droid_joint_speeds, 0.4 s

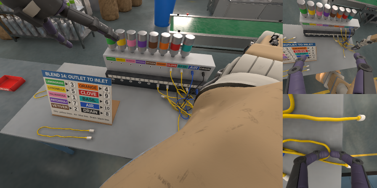R joints -9 85 -82 82 -5 13 -118, -14 -574 5, -10 17 -98, -89 -45 1, 1, tips 0 -10 130, 0 7 131. L joints 138 -10 -105 70 -35 42 -120, 365 -166 554, 11 -57 -82, -83 -51 25, 126, tips 0 75 146, 0 -74 147. Torso joints 662. Base. Head -45 52. Camera 66 -58 704, 43 -43 -79, -71 -71 0

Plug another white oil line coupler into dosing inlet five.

[-0.03, 0.16, -0.01, 0.18, 0.04, -0.02, 0.03, 1.00, 0.000, -0.005, 0.001, 0.000, 0.006, 0.004, 0.00, 0.00, 0.00, 0.00, 0.00, 0.00, 0.00, 0.00, 0.000, 0.000, 0.000, 0.000, 0.000, 0.000, 0.000, 0.000, 0.000, 0.000, 0.00, 0.00]
